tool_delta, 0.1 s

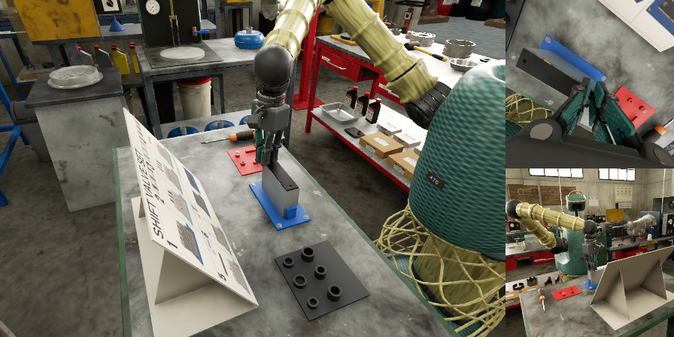R 40 430 649, -3 100 -2, -64 0 77, 10. Camera 554, 0 59 81, 100 -1 0

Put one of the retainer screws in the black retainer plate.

R499506500497501557497
